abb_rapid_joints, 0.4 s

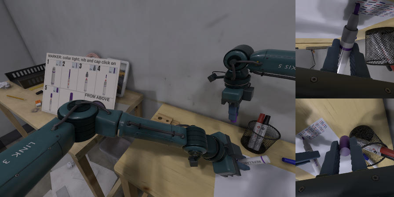R joints 116 50 -114 95 -80 99 -2, 462 -322 136, -10 -24 -96, 69 -72 11, 18. L joints 82 -9 -103 87 67 -21 1, 332 -307 50, -1 -85 -53, 96 -16 25, 18. Torso joints 243. Base. Camera 118 -1 440, 83 -1 -55, -2 -100 0
T_ROB_R: MoveAbsJ [116.4,49.9,-114.0,95.2,-80.4,99.1,-2.2], vmax, fine, tool0;
T_ROB_R: g_MoveTo 17.9;
T_ROB_L: MoveAbsJ [82.4,-8.5,-102.5,87.0,67.3,-21.0,1.3], vmax, fine, tool0;
T_ROB_L: g_MoveTo 18.1;
Set_torso [242.5];
Set_base [0.0,0.0,0.0];

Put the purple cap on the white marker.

T_ROB_R: g_MoveTo 11.9;
T_ROB_L: MoveAbsJ [82.9,-9.0,-103.0,85.8,69.6,-20.2,-0.5], vmax, fine, tool0;
T_ROB_L: g_MoveTo 0.0;
Set_base [0.1,0.0,0.0];
